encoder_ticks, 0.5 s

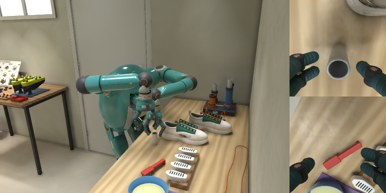R joints 121 72 -81 91 107 -94 -21, 541 -237 205, 0 1 -100, 39 92 1, 64, tips 0 -41 146, 12 40 147, -12 40 147. L joints 113 23 -75 91 -89 89 121, 421 -98 74, -1 0 -100, 87 50 -1, 51, tips 0 35 145, 12 -34 147, -12 -34 147. Torso joints 406. Base. Camera 1370 -827 710, -77 54 -32, 58 81 -3
3424,2862,1130,3081,3263,976,1811,64,0,-41,146,12,40,147,-12,40,147,3338,2315,1192,3078,1039,3058,3426,51,0,35,145,12,-34,147,-12,-34,147,406,0,0,2048

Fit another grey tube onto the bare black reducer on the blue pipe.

3424,2862,1130,3081,3263,976,1811,65,0,-41,146,12,40,147,-12,40,147,3329,2313,1185,3080,1028,3049,3427,34,0,27,145,12,-28,147,-12,-27,147,406,0,0,2048
